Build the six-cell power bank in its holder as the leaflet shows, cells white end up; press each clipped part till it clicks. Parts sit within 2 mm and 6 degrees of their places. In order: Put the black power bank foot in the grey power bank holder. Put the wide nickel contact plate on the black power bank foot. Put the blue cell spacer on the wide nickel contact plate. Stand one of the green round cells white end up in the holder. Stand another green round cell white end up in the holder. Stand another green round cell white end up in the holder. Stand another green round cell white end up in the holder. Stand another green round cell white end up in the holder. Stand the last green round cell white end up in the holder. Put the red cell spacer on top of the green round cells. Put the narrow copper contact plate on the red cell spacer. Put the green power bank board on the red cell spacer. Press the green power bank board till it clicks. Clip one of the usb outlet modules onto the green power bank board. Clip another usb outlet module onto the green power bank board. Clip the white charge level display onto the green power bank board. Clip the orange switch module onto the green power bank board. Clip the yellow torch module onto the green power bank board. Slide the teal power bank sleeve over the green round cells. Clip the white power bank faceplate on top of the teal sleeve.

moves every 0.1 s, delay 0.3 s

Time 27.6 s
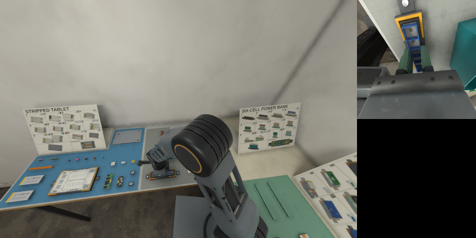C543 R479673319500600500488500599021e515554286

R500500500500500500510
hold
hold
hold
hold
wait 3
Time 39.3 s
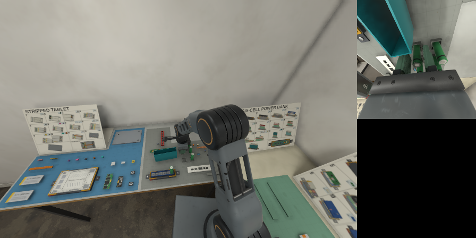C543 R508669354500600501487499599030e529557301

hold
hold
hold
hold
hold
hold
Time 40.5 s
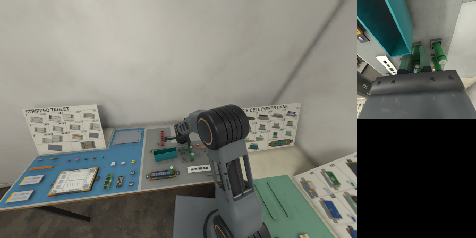C543 R508667354500600501487499599017e530556299

R487451481
R481459472
R476469464
R471483458
R470498456
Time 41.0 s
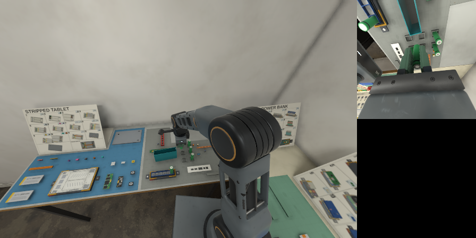C543 R501641344500600501487499599017e534547282

R471515458
R474529463
R481539472
R488543481
R494534490
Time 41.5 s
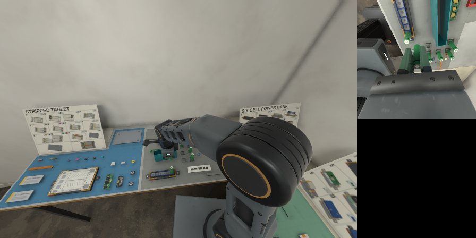C543 R487647323500600501487499599017e532544273

R498522496
R500511499
hold
hold
hold
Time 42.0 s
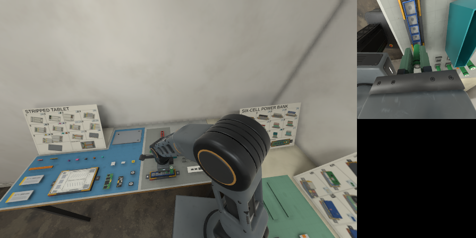C543 R485659319499600501487499599017e525547278

hold
R502501500
R504502501
R504505501
R503507500
R502507500
R501506500
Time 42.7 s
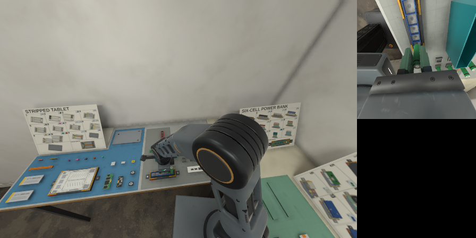C543 R486661319499600501487499599017e525548279

R500505500
R500505500
R500505500
R500505500
R500503500
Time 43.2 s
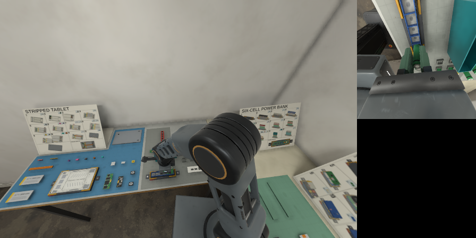C543 R486664320499600501487499599017e523549281

hold
hold
hold
R500500500500500500510
hold
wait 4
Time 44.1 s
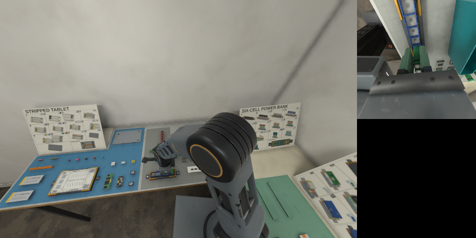C543 R486665320500600501487499599021e523549282

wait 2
R500493500
R500485500
R501476500
R503472501500500500503
R510476507
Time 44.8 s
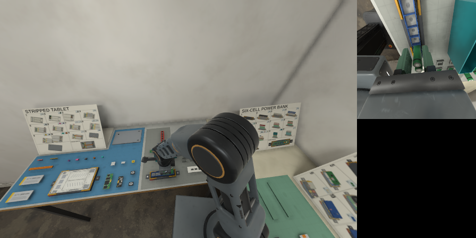C543 R486662319499600501487499599027e524548280

R520484514
R532494522
R541502527
R544508529
R544511529
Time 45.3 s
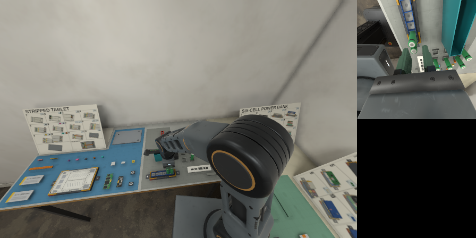C543 R497653326499600501487499599027e532545276

R542511528
R538511525
R528508519
R518506512
R508503506
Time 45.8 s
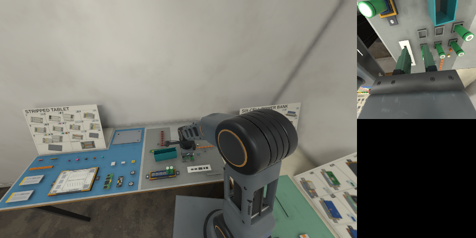C543 R518658341499600501487499599030e537547284

hold
hold
hold
hold
R501501500
R502504500
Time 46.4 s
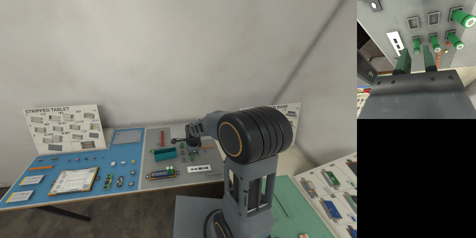C543 R521659343500600501487499599030e538548287

R503507500
R502510500
R501513500
R500515500
R500516500
R500515499
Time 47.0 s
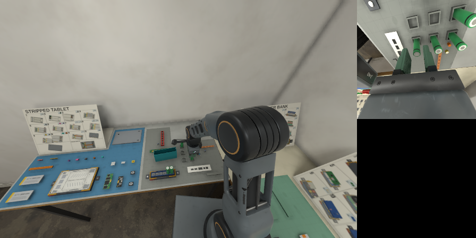C543 R522662343500600501487499599030e537549290

R500511500
R500506500
hold
R500501500
R500501500500500500470
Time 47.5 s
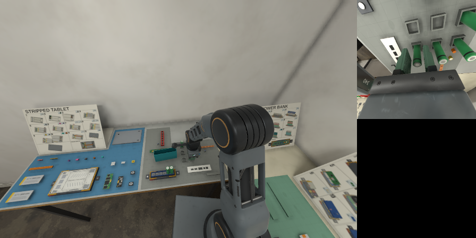C543 R522669343500600501487499599030e536552295

hold
hold
hold
hold
hold
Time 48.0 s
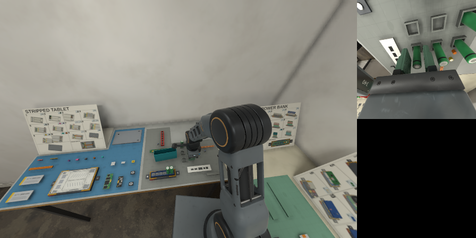C543 R522670343500600501487499599026e536552295

hold
hold
R500493500
R499486499
R494478496
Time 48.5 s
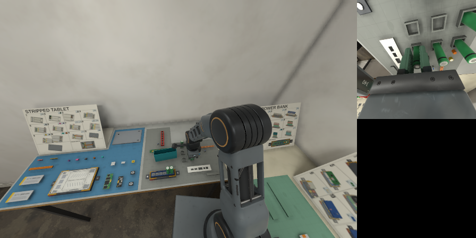C543 R522670343500600501487499599017e536552295

R487472493
R478465488
R471462483
R466463480
R463466479
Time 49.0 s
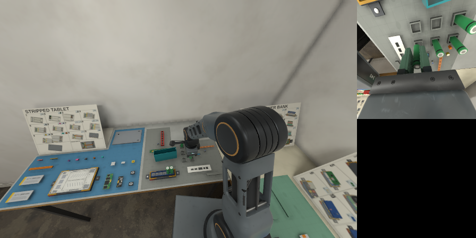C543 R517657340500600501487499599017e537547284

R461470478
R459475477
R458485477
R459497478
R465515481
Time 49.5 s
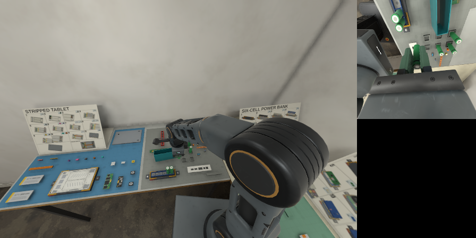C543 R495639327500600501487499599017e537543271

R473530485
R482541490
R489543494
R496534497
R499522499
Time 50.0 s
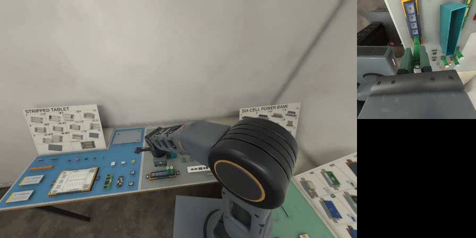C543 R481649319500600501487499599017e528545274

R500511500
hold
hold
hold
hold
